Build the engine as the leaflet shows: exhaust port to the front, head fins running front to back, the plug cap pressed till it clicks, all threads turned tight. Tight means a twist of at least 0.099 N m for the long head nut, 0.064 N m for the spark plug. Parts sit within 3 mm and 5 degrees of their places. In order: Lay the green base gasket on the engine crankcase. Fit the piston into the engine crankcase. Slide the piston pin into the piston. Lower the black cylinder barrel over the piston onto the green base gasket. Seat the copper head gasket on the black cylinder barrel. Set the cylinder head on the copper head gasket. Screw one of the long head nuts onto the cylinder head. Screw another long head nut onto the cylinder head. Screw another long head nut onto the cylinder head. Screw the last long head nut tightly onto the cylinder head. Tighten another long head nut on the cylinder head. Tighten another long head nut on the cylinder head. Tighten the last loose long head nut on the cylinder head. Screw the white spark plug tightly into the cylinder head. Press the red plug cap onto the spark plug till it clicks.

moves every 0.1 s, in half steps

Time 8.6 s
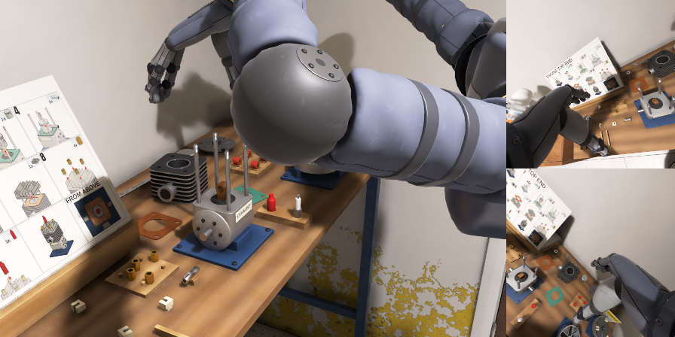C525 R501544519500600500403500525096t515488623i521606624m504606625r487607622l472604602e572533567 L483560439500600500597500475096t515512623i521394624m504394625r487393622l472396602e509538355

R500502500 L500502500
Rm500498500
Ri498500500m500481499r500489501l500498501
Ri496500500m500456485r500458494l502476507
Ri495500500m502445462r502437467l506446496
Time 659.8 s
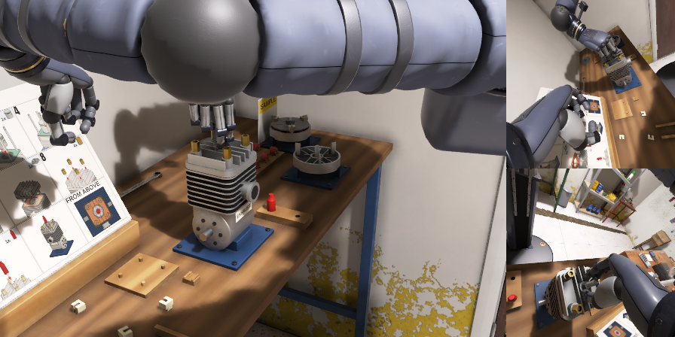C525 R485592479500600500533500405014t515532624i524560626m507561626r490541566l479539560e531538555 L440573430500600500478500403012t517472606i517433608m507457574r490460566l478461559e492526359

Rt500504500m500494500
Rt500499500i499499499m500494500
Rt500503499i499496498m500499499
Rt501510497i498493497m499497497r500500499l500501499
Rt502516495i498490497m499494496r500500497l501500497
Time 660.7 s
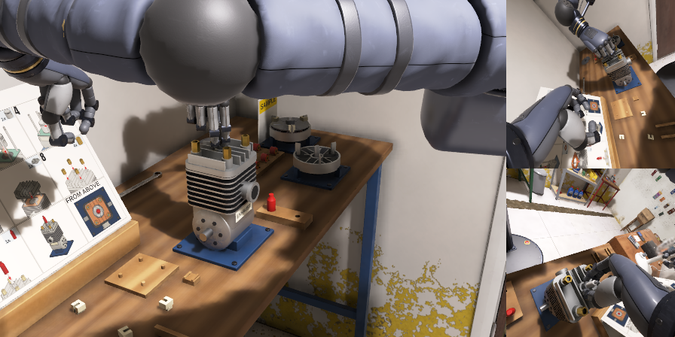C525 R485593479500600501499501400008t514533624i524557626m506555625r490541561l479539555e534536559 L440573430500600500478500403012t517472606i517433608m507457574r490460566l478461559e492526359

R501502502498584499500t502515496m500495498r500500497l500500498e534444534
R502504501500576500500t503516495i498490497m500494497r499500497l500500498
R502504501500572500500t503517494i498489496m499493496l500501498
R504504499500566500500m499493497r500501498l500501498
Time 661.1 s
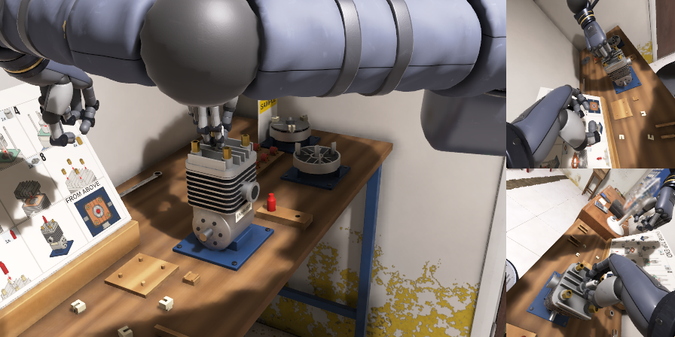C525 R485593479501600500446501416007t514534624i524557626m506555625r490541558l479540553e540525564 L440573430500600500478500403012t517472606i517433608m507457574r490460566l478461559e492526359

R504504499500564500500r500501498e507494506
R504504499500566500500t504517494l500501499e499530502
R504504499500574500500
R503504497500582500500t505517495r500501499l500501499
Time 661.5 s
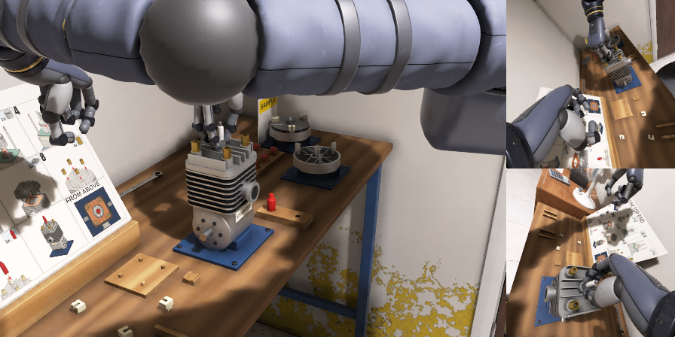C525 R486593479501600500411500453007t513534624i524557626m506556625r490541557l478541552e540528564 L439573430500600500478500403012t517472606i517433608m507457574r490460566l478461559e492526359

R503504497502590501500
R503504497502602499500
R502504494501610498500e434510422
R502504494500612500500
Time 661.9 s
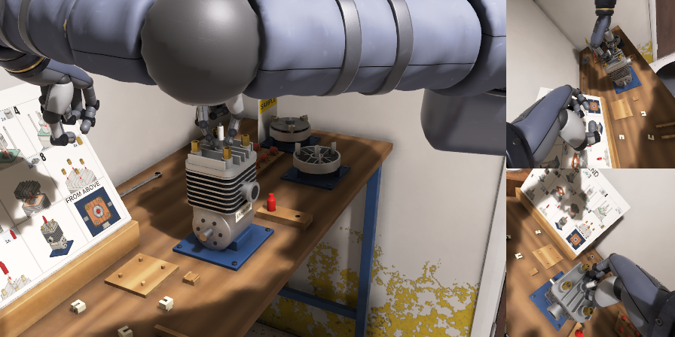C525 R486593479500600498404501527007t511534624i524556626m506556625r490542556l478542551e529532553 L440573430500600500477500403012t517472606i517433608m507457574r490460566l478461559e492526359

R502502494502612499500t507517494m500492496r499501500e437508404
R502504494502612499500e444474398 Le500496500
R502504494502612499500t511517494m500490495e454438394
R501502496502614499500e467426400
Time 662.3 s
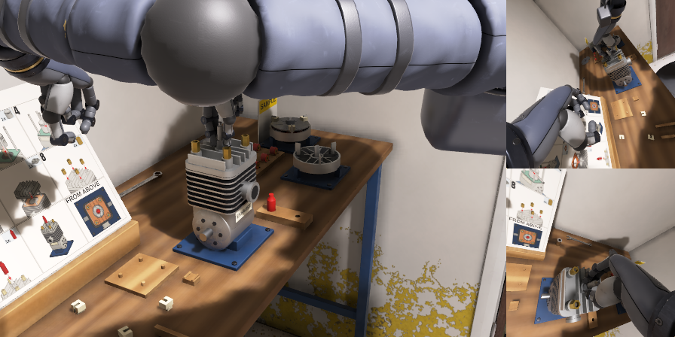C525 R486593479499600499455501589006t509536623i525554625m507559626r489543556l478542551e518527534 L440573430500600500478500403012t517472606i517433608m507457574r490460566l478461559e492526359

R501502496503594497500t512515495i497493497m499488494e481440423
R503500497501550498500
Rt515514495i498494498
hold
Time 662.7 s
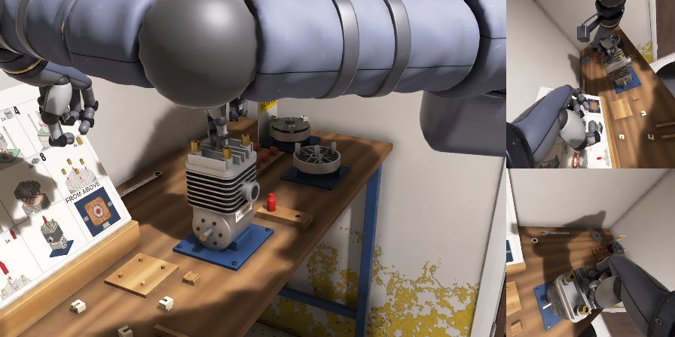C525 R485593479499600499485501599005t508536623i524553625m507560626r489543556l478542551e516520524 L439573430500600500478500403012t517472606i517433608m507457574r490460566l478461559e492527358

Rt516515495i498495498m498484493
Rt509508498i499498499m499491497
Rt500501500i499500500m500499500
Rt500498500i500501500m501502500
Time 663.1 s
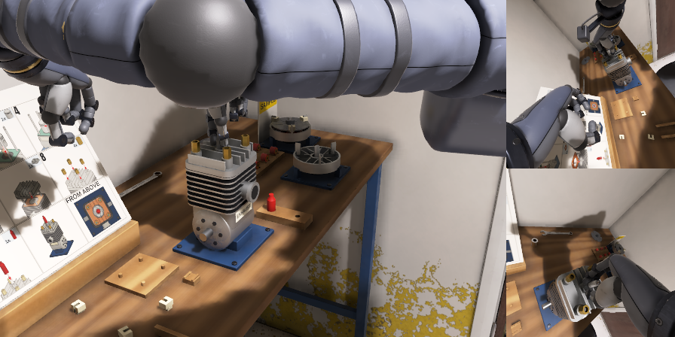C525 R485593478499600499485500599007t507536623i524554625m507562627r489543556l478542551e516520524 L439573430500600500478500403012t517472606i517433608m507457574r490460566l478461559e492526359

Rt500497500i500503500m501502500
Rt501496500i500504499m500503499
Rt502493500i500510500m500506499r500499502l500499501
Rt504491501i501515500m500509499r501497503l501498503
